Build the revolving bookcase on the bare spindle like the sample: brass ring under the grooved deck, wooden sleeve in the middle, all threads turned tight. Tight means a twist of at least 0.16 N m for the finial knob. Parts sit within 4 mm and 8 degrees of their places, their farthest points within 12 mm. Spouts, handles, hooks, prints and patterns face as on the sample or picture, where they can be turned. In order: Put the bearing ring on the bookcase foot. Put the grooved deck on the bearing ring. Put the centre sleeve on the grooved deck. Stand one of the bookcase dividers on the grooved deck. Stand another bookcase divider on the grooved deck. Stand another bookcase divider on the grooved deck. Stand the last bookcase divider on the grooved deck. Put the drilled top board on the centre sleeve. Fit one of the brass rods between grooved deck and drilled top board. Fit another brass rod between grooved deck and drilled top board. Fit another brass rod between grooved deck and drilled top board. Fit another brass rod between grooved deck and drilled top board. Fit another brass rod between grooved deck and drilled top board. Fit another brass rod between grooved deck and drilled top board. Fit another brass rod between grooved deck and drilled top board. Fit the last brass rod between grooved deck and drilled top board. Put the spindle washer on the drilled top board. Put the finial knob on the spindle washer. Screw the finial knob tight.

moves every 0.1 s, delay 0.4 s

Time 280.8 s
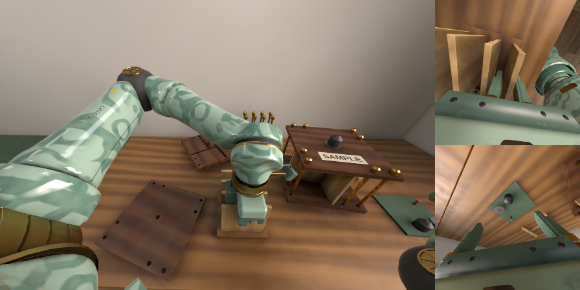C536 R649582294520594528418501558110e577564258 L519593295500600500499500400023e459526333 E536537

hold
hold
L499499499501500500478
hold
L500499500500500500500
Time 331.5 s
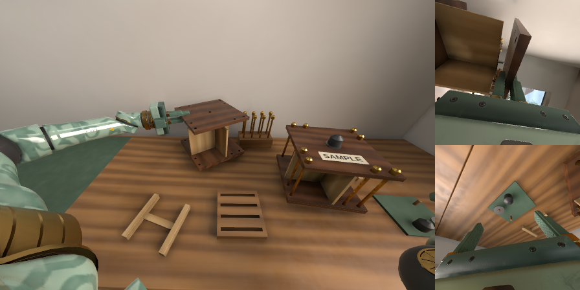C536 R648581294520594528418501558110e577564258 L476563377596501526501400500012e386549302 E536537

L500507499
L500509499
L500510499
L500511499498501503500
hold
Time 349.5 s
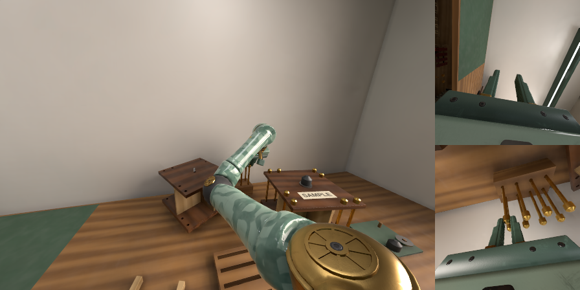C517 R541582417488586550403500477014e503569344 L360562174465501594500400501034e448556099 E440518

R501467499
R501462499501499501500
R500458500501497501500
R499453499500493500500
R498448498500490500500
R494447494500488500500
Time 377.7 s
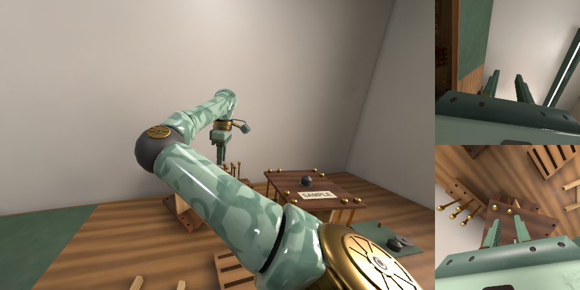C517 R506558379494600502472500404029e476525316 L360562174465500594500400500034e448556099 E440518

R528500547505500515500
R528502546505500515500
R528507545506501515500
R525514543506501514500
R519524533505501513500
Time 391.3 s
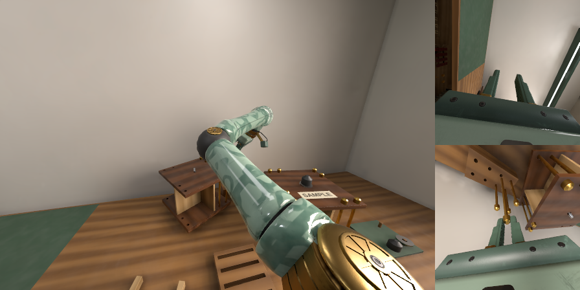C517 R521563412456585528447500415014e501530341 L360561173465501594500400501034e448556099 E440518

R473456495500508501500
R462466492500508501500
R453476490501508501500
R448485489501508500500
R447491488500509500500
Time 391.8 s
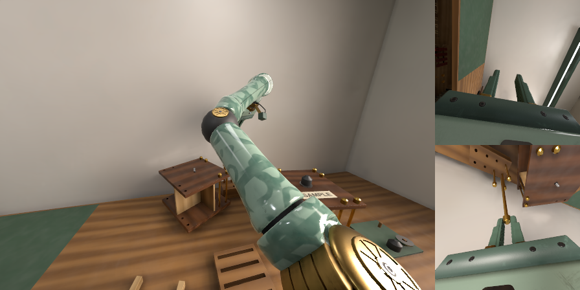C517 R519537412460586533436500423014e504518338 L360561173465500594500400500034e448556099 E440518

R447495488500509501500e472513485
R446498488500508501500
R446500487500508500500
R446502487500508500500
R449505488500508501500
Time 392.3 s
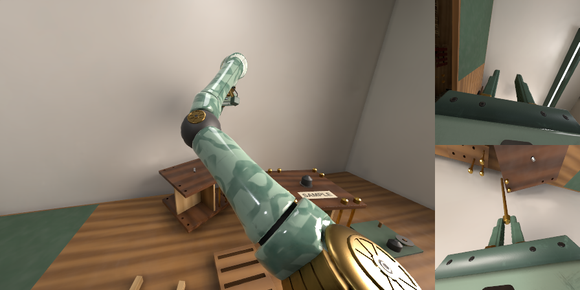C517 R494523406466585540424500435014e492520331 L360561174465501594500400501034e448556099 E440518

R455508489500507501500
R467514492500505501500
R480519495500503501500
R492518498
R498513499
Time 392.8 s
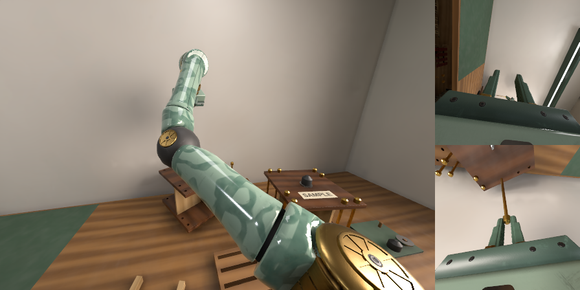C517 R465523399472585544415499448014e481528324 L360561173465501594500400501034e448556099 E440518

R501506500
hold
hold
hold
hold
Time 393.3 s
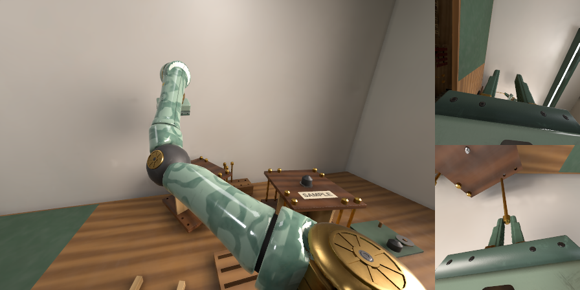C517 R455531397474585546412499452014e477537322 L360561173465501594500400501034e448556099 E440518

R497499498
R494501496
R494504496499501499500
R497507498
R499507499500500500500
R500506499
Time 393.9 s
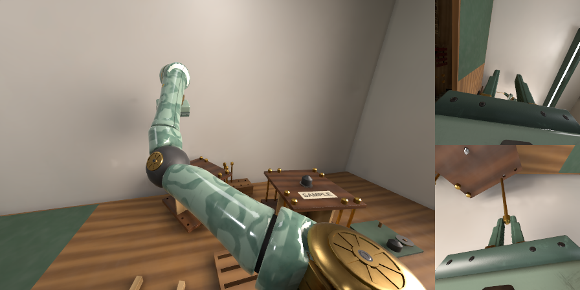C517 R454532397474585545412498452014e476537322 L360561173465501594500400501034e448556099 E440518

R501504499
R501501500
hold
hold
R501505500
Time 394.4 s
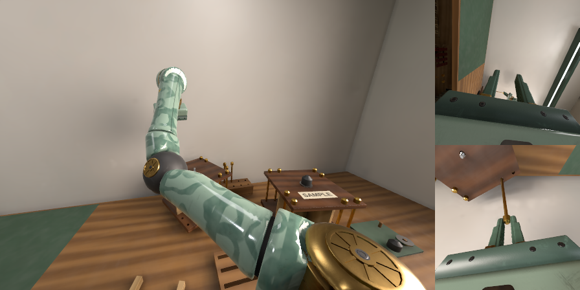C517 R452536396474585545412499453014e475540321 L360561173465501594500400501034e448556099 E440518

R501512500
R501523500
R500532499
R500537499
R501538500
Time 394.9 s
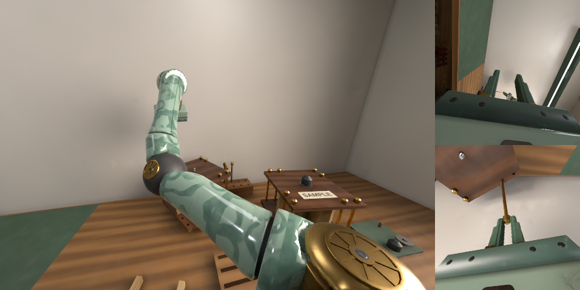C517 R453538396474585545412499453014e475541321 L360561173465501594500400501034e448556099 E440518

R501538500
R501537499
R501531499
R501524500
R501516500
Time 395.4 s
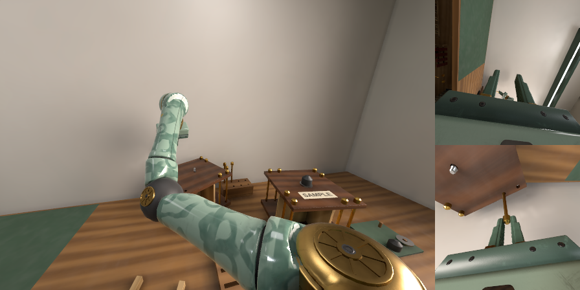C517 R452555396474585545412498453014e472556318 L360561173465501594500400501034e448556099 E440518

R501511499
R501507499
R501506499
hold
hold
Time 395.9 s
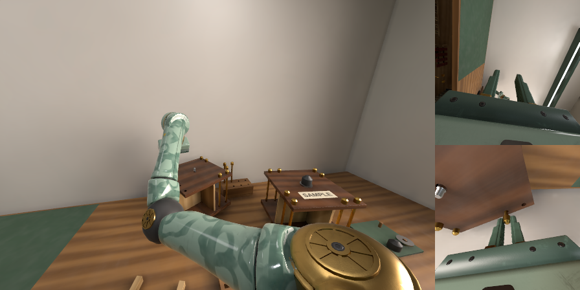C517 R452569396474585545412498453014e473568316 L360561173465501594500400501034e448556099 E440518

hold
R502499500500500500515
hold
hold
hold
R500497500
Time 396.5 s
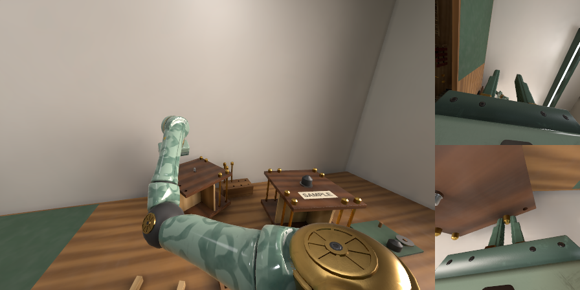C517 R452572396474585545412498453014e473570315 L360561173465501594500400501034e448556099 E440518

R501492499
R502485497
R503474495500499500500
R507465494500498500500
R517467499500495500500
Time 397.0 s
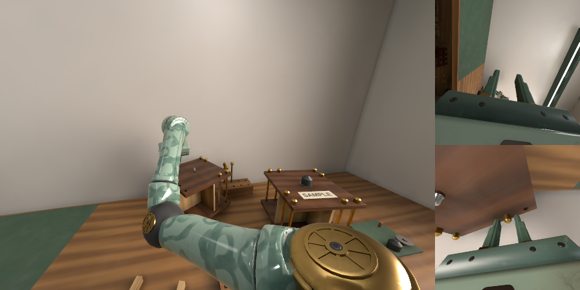C517 R452572396474585545412498453029e473570315 L360561173465501594500400501034e448556099 E440518

R528474506500492499500
R541484514500488499500
R548490518499486499500
R553495521499485499500
R553497521500484499500
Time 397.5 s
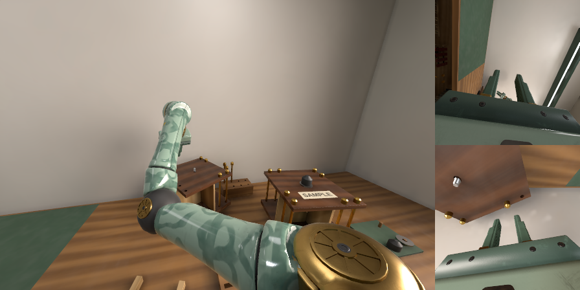C517 R456558394473585544414499449029e471560316 L360561174465500594500400500034e448556099 E440518

R553498521500484499500
R552499521500485498500
R553501522500485498500
R553503522500485498500
R553506521500485499500
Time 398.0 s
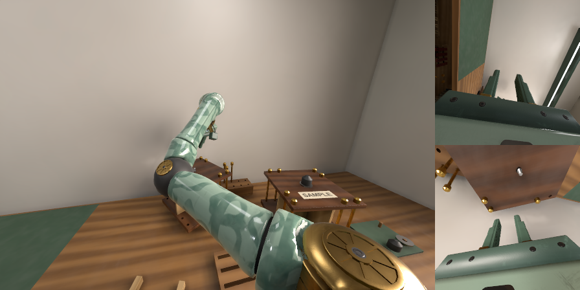C517 R480553404463586535429499429029e479544327 L360561173465500594500400500034e448556099 E440518

R550511520500485499500
R542519516500486499500
R532526512500488499500
R518531507500492499500
R508532502500495499500
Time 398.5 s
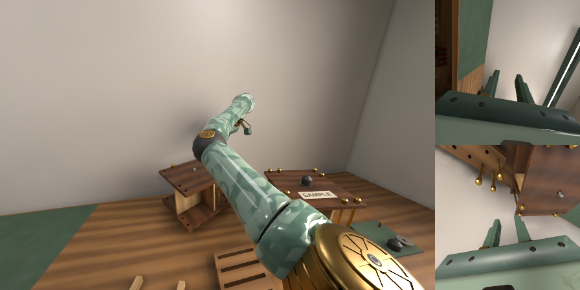C517 R507555415457587524452500412029e501532342 L360561173465500594500400500034e448556099 E440518

R502524500501497499500
R501515500
hold
R501502499
hold
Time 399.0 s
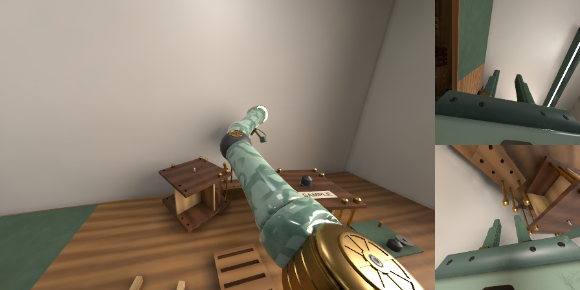C517 R520568421454588514470500405029e516536349 L360561173465501594500400501034e448556099 E440518

hold
hold
R499504500499500500500
R497509500
R496514500
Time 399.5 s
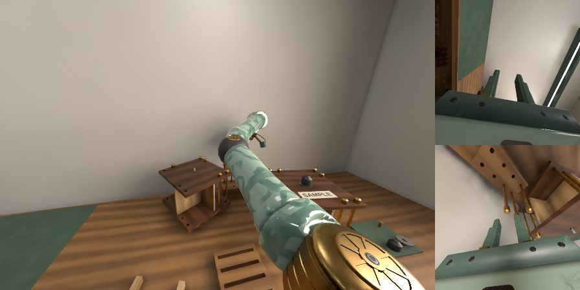C517 R521573421454588515471501404029e515538349 L360561173465501594500400501034e448556099 E440518

R496516500
R497514500
R498510500
R500506500
hold
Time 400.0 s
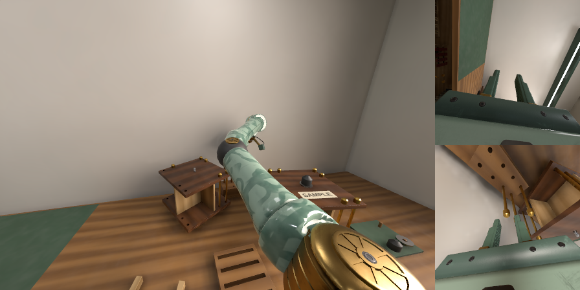C517 R519576421454588514471500404029e514540349 L360561173465501594500400501034e448556099 E440518

hold
R500499500500500500470
hold
hold
hold
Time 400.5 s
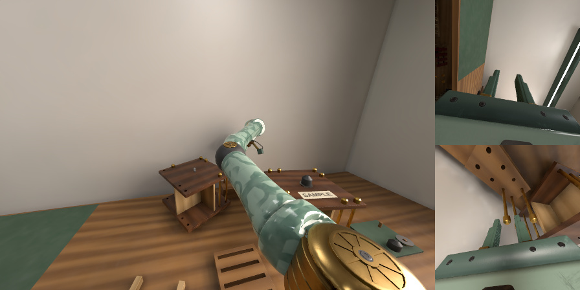C517 R518581421454588514471500404029e513543349 L360561173465501594500400501034e448556099 E440518

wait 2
R501493499
R501486499
R500476500
R500468500
R500461499500501501500
R500457498500502501500
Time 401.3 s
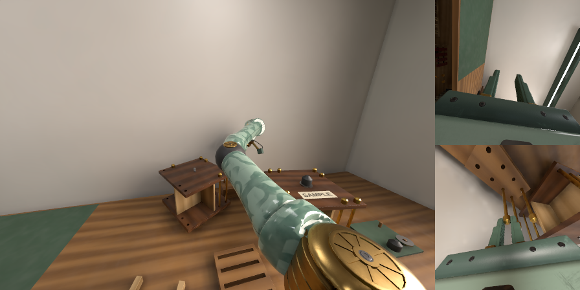C517 R519580421455588514471500404014e513543349 L360561173465501594500400501034e448556098 E440518

R500452498500506501500
R500448497500511500500
R497446496500514500500
R493447494500515501500
R485451492500515501500
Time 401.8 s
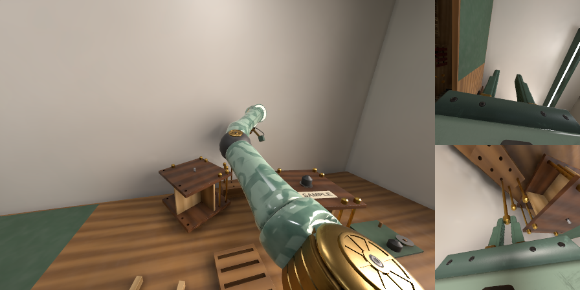C517 R518563421455588514470500405014e516533349 L360561173465501594500400501034e448556099 E440518

R477456490500515501500
R466466487500515500500e472485482
R458474483500516500500e462489479
R453482481499516500500
R452488480499516500500
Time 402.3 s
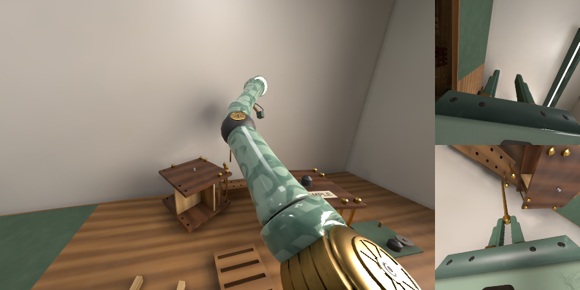C517 R516536418459588524448499415014e516521344 L360561173465501594500400500034e448556099 E440518

R451494481499515501500e462510478
R450497480500515501500e463511477
R451499480500516500500e468514479
R451500480499516500500
R451501480499516500500
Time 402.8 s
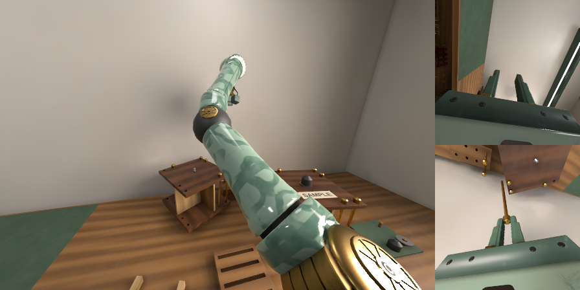C517 R494524409468588535425499433014e498518334 L360561173465501594500400501034e448556099 E440518

R452502480499516501500
R454504481500514501500
R458508483500512500500
R470514487500509500500
R482518492500505501500
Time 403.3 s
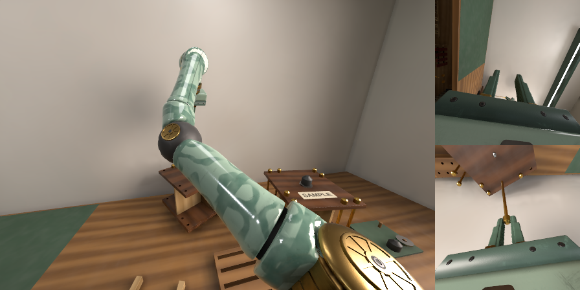C517 R468523399479588542409498458014e482525324 L360562174465501594500400501034e448556099 E440518

R493517496500502501500
R498512499
R501506500
hold
hold
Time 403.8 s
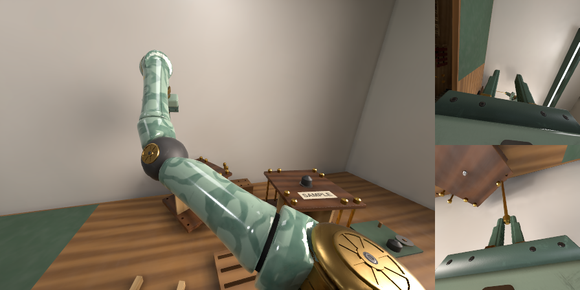C517 R449529391487588545403497476014e476533319 L360562174465501594500400501034e448556099 E440518

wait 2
R497499498500501500500
R493500496
R492503495500500499500
R494506496
R496507498
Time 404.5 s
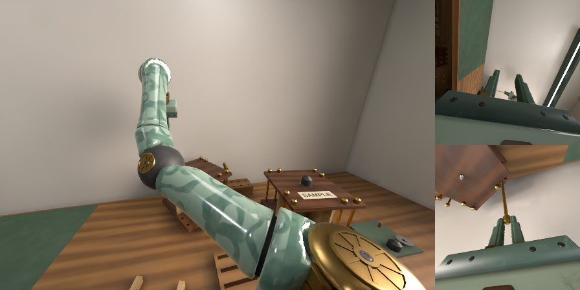C517 R449533391487588545403497477014e474536318 L360562174465501594500400501034e448556099 E440518

R499507499
hold
hold
hold
R501506500
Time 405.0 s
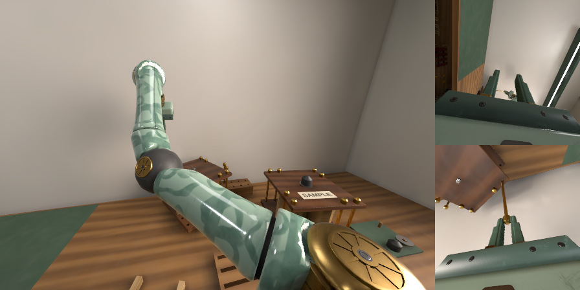C517 R445535389488589545403498477014e473538317 L360562174465501594500400501034e448556099 E440518

R500513500
R500524500
R501532499
R501537499
R500538499
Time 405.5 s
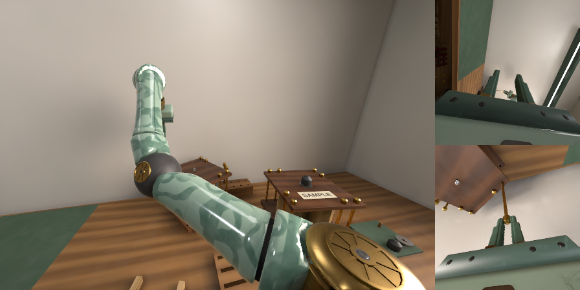C517 R445538389488588545403498477014e472540317 L360562174465501594500400501034e448556099 E440518

R500538500
R500537500
R501531499
R501523499
R501515499
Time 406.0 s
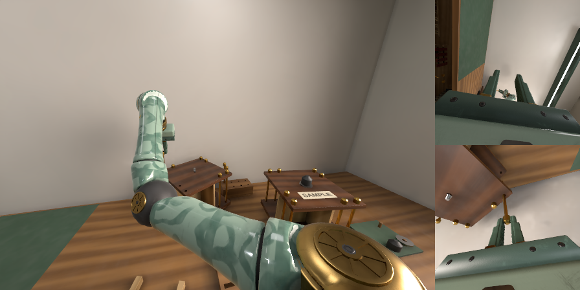C517 R445556389488588545403498477014e470555314 L360562174465501594500400501034e448556099 E440518

R501511500
R501508500
R501506500
hold
hold
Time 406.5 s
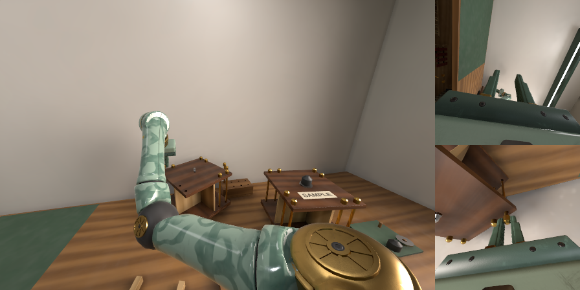C517 R445570389488589545403498477014e471567312 L360562174465501594500400501034e448556099 E440518

R501499500
hold
R501499500501500500515
hold
R500500499500500500500
hold
R501498500
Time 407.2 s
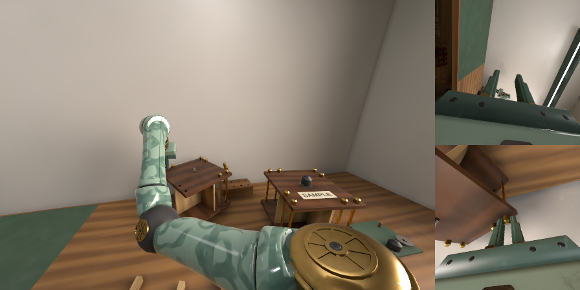C517 R445572389488589545403498477014e471570312 L360562174465501594500400501034e448556099 E440518

R501493499
R501486497
R502474495
R505466495
R514467498501499501500
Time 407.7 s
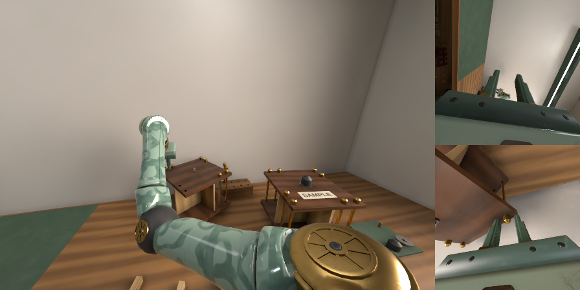C517 R445572389488588545403498477029e471570312 L360562174465501594500400501034e448556099 E440518

R526474503502497501500
R539482509503496501500
R549488514504495500500
R554493516504495500500
R555496517504495501500
